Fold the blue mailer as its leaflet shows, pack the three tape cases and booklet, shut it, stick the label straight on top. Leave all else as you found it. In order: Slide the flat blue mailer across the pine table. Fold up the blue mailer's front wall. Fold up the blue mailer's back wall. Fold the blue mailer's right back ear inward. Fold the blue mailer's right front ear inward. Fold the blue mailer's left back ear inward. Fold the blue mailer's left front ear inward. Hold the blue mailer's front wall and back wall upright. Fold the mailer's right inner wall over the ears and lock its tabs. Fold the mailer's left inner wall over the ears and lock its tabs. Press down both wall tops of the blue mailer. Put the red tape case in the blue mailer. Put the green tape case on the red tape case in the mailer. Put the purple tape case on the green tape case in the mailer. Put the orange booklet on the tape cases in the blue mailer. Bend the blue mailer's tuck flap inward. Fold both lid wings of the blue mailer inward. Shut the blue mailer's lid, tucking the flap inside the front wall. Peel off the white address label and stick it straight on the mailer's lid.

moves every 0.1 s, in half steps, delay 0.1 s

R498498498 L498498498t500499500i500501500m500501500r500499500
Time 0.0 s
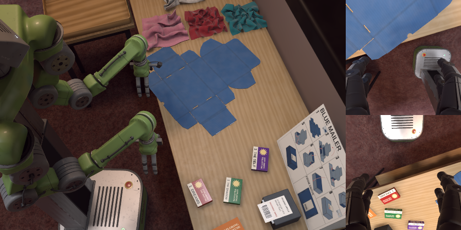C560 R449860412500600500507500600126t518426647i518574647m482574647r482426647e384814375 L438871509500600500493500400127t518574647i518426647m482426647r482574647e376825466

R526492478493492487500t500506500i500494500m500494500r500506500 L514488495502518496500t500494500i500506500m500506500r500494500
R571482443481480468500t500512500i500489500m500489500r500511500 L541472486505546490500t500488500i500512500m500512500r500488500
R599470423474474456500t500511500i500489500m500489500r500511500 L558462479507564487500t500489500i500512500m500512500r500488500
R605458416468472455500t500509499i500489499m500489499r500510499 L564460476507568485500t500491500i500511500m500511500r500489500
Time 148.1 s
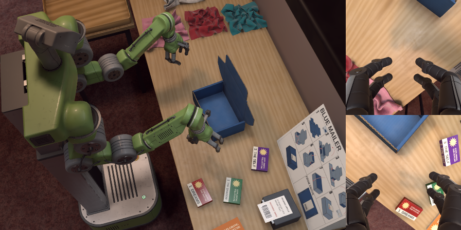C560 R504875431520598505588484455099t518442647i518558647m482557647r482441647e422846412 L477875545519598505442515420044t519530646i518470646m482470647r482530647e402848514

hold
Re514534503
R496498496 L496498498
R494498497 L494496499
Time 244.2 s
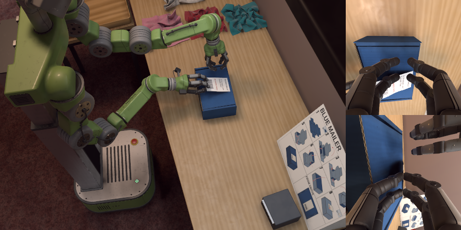C560 R507881507593533514532406505000t519495647i518506647m482504647r482492646e396861441 L523876524510599491599491512014t518515647i518485647m482485647r482515647e442825529

R496508500495500535500 L522506412515500515500
R496504500498500522500 L511522447511500507500
R498500500499500508500 L498540482
L494540499
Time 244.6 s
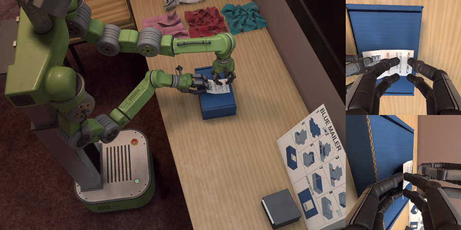C560 R506883506586549513549413507000t519495647i518506647m482504647r482492646e398859443 L527879510501600501599499512014t518515647i518485647m482485647r482515647e449818521

L494530503
L496524502
L498520500
L498516500
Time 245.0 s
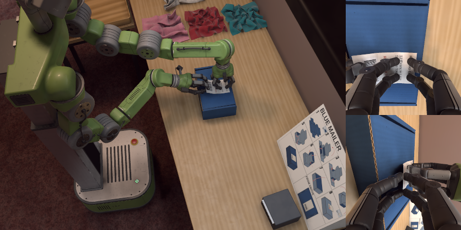C560 R506883507586550513549413508000t519494647i518506646m482504647r482493646e398859444 L526886510502600501599498512013t518514646i518485646m482485647r482514647e448822520

hold
Lt500503500r500502500
Lt500503501
Rt500508497i500488494m500492497r500509496 Lt500503501r500502501
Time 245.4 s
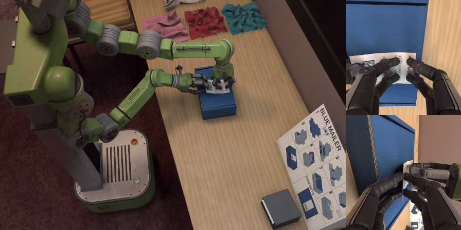C560 R506883507586550513549413508000t519494647i518506646m482504647r482493646e399859444 L526886510503600500599497511013t518514646i518485646m482485646r482514646e449822521

Rt500503499i500496498m500497499r500503499 L496514500500498502500t500503501r500502501
Rt500499500i500501500m500501500r500499500 Lr500502501
Ri500501500r500498500 Li500499501
Rt500498500i500502500m500502500r500498500
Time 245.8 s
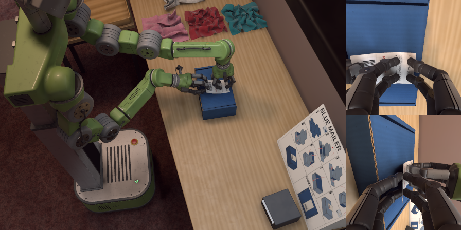C560 R506883507586550513549413508000t519493648i518507647m482505647r482492646e399859444 L526886510502600500599498512013t518514646i518485646m482485646r482514646e449821521

Rt500498500i500503500m500502500r500497500 Lr500503502
Rt500493500i500506500m500507500r500494500 Lt500503502
Rt500490499i500507500m500509500r500490500
Rt500491498r500490500
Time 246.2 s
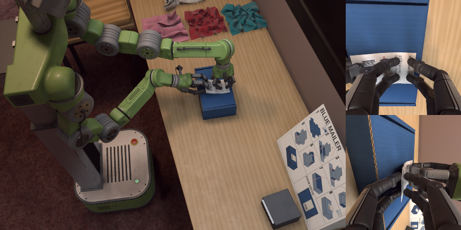C560 R506883507586550513549413508003t519490648i518510647m482508647r482489646e399859444 L526886510502600500599498512014t518515646i518485646m482485646r482514646e449821521

Rr500490500
R496504498500498502500 Lr500505502
R492502499499490508500i500498500m500497499r500496501 Lt500504501
R488502497497480514500t500505498i500493497m500492497r500503499
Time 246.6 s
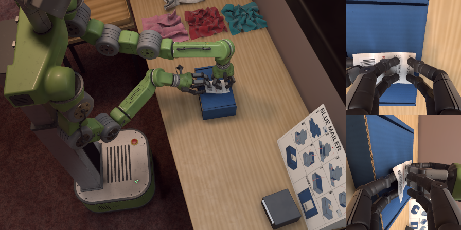C560 R506882507586550513549413508018t518481646i518515647m482515647r482484645e399859444 L526886510502600501599498512014t518514647i518485647m482485647r482513646e449822520

R484500495495474514500t500509497i500488495m500487495r500510497
R482496496495474514500t500510497i500488495m500487495r500512496 Lt500504501r500506501
R480494498495476514500r500509497
R478496498495478512500t500496503i500510504m500511504r500496502 Li500501501r500506502
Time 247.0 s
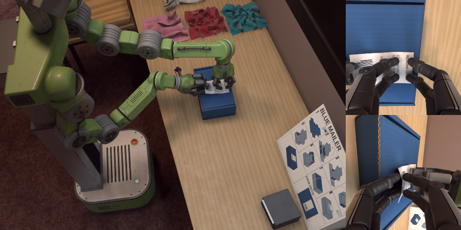C560 R504883506576560526556420520000t518490644i518504642m482504643r482490645e398857441 L527886510502600501599498512016t518515646i518484647m482485647r482514646e449821520

R478496498495478512500i500515505m500515504r500494502
R480496498495478510500t500495502m500514504r500493501
R484496497497486506500i500505501m500505501r500495500 Lt500502501i500502500m500501500
Lt500499500m500501500
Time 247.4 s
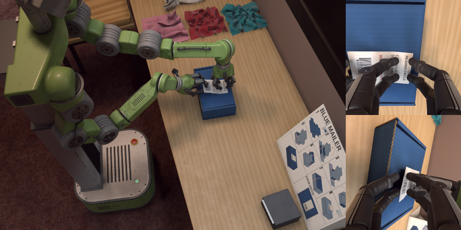C560 R501882507567566535558425531014t518485647i518515647m482516647r482486648e398856440 L526886510502600501599498512019t518517647i518483647m482485647r482515647e449821520

Ri500498500m500498500r500497499 Li500503500
Lt500498500
Ri500499500r500501499 Lm500501500
Rr500502500 L496516500i500503500
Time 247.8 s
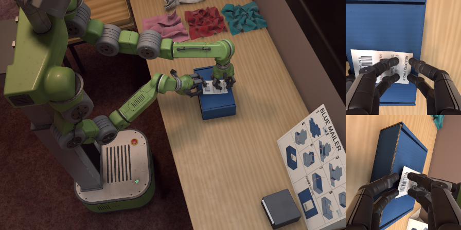C560 R499882506565566536558425533014t518485646i518515647m482516647r482483647e397855440 L526886510502600501599498512017t518517647i518484647m482485647r482516647e449821520

R504502502 Lm500499500
R504504502 Lt500498499
R504504502
Lr500504502
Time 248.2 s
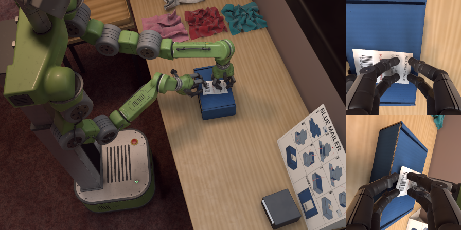C560 R500883507565567536558425533014t518485646i518515647m482515647r482484647e398855440 L526886510502600501599498512016t518516647i518485647m482485647r482515647e449821520

R500500500 Lt500498499i500502499
hold
R496498496 Lt500498499
R478490474 Li500500501
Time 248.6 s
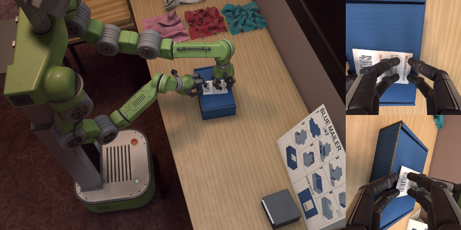C560 R500883507565567536558425533014t518485646i518515647m482515647r482484647e398855440 L527886510503600500599497512013t518515646i518486646m482484646r482515646e449822520

R459482447500502500500 Li500499500m500501500
R459482425503508494500 L492514501500496502500
R472484410507512487500 L492514501500492502500i500498500
R483486395506516481500 L494514501500492502500t500498500
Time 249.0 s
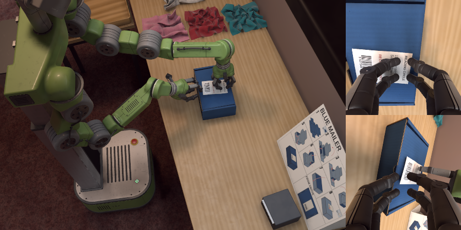C560 R494880497567565535558424530014t518485646i518515647m482515647r482484647e389856433 L527886510503600500599497513013t518515646i518486646m482484646r482514646e449822521

R490486388508520479500 L494514503500490502500
R492486384510522477500 L492514503500490502500r500506502
R492488390508520479500 L492516503500490504500m500501501
R496492432505512486500
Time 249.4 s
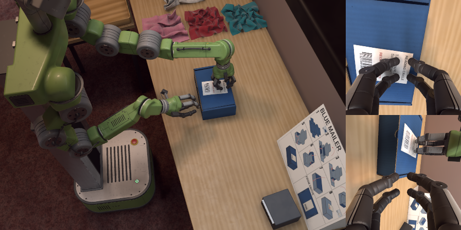C560 R491876473580552529549415518014t518485646i518515647m482515647r482484647e371855426 L527886509503600500598497519015t518516647i518485646m482485646r482515647e448822521

R500496476501506494500 Lt501496500
L492516505r500504501
Lt501495499r500503501
Lr500502501
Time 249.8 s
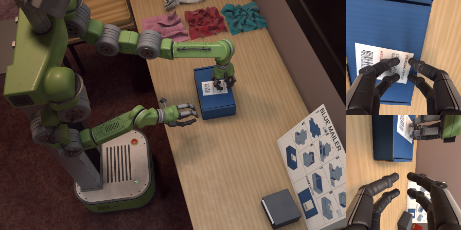C560 R491875464584547526545412513014t518485646i518515647m482515647r482484647e365854426 L527886509503600500598497522015t518516647i518485646m482485647r482517647e449821520

Lr500501501
R496498502
Lt501495498r500500501
Lr500500501
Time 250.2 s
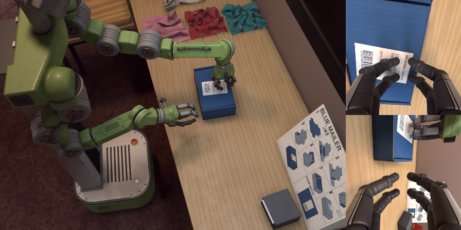C560 R490875464584547526545412513014t518485646i518515647m482515647r482484647e365854425 L527886509503600500598497522015t518516647i518485646m482485647r482517647e449821520

Lm500500499r500499500
Lt500500499
Lt499503501
L490508501502506504500m500499500r500498500
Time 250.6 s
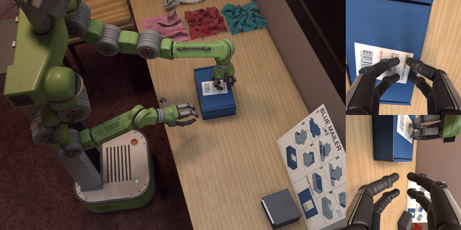C560 R490875464584547526545412513014t518485646i518515647m482515647r482484647e364854425 L527886509503600500597497522012t519512645i518485646m482486646r482517647e449821521

L490496497502520504500
L491492493500526502500r500497500
L493492491500518500500t500501500
R496498500 L493502493500508500500
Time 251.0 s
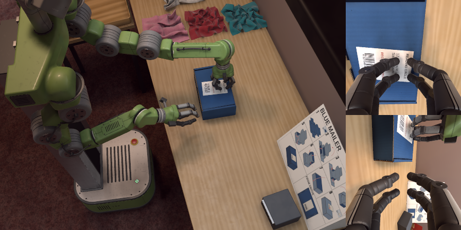C560 R491875464584547526545412514014t518485646i518515647m482515647r482484647e364854425 L526885508502600500600498509014t518514646i518485646m482485646r482516647e448822520

L493512495
L492506497
L488490499r500501500
L480482500
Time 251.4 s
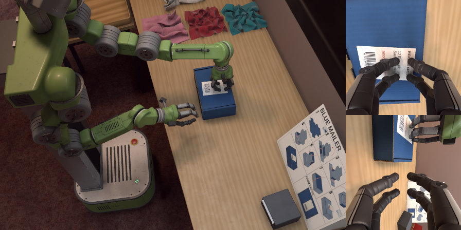C560 R490875464584547526545412513014t518485646i518515647m482515647r482484647e364854425 L524885507502600500600498507015t518515646i518485646m482485646r482515647e447823520

L466482499
L460496500
L466506501
L478514500
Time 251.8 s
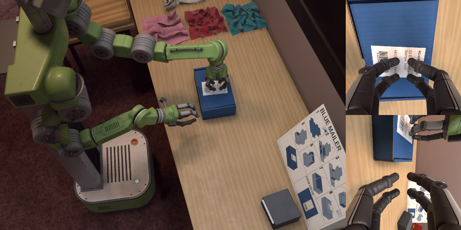C560 R490875464584547526545412513014t518485646i518515647m482515647r482484647e364854425 L517884507502600500600498507015t518515646i518485646m482485646r482515647e440827520

L490520499
L492510501
L490486501
L478478500
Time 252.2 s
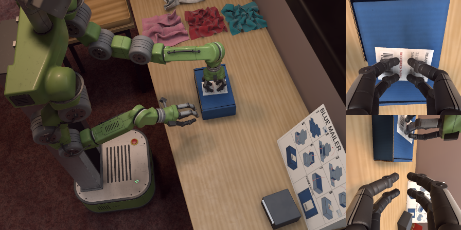C560 R491875464584547526545412513014t518485646i518515647m482515647r482484647e364854425 L516886507502600500600498507015t518515646i518485646m482485646r482515646e439829520

L464482499
L460496500
L466508499
L478516500
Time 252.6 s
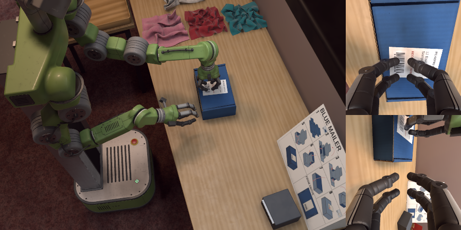C560 R490875464584547526545412513014t518485646i518515647m482515647r482484647e364854425 L508884507502600500600498507015t518515646i518485646m482485646r482515646e432832521

L488520499
L494518501
hold
hold
